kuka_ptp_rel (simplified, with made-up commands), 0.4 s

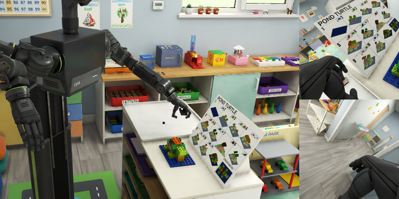R joints 55 139 -60 144 82 -44 47, 276 -441 421, 0 0 -100, 92 -39 0, 81, tips 13 -10 103, 18 89 104, 3 90 105, -11 90 102, -24 88 86. L joints -41 57 15 100 45 -25 36, 369 491 112, 15 -16 -97, -92 -37 -8, 27, tips 13 -12 91, 13 -67 92, 5 -37 62, -8 -34 55, -17 -33 50. Torso joints 837. Base. Camera 926 -1014 910, -41 82 -40, 88 47 5

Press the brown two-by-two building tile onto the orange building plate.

R: PTP_REL {A1 0.09, A2 0.16, A3 -0.07, A4 0.05, A5 0.11, A6 0.06, A7 -0.15}
L: PTP_REL {A1 27.23, A2 4.14, A3 -24.89, A4 -25.39, A5 31.52, A6 4.00, A7 -24.48}
L: GRIP(27.0)
L: SET_thumb({thumb_x 0.0, thumb_y 2.4, thumb_z -0.2})
L: SET_index({index_x -0.4, index_y -2.7, index_z 0.2})
L: SET_ring({ring_x -1.0, ring_y 0.0, ring_z -0.1})
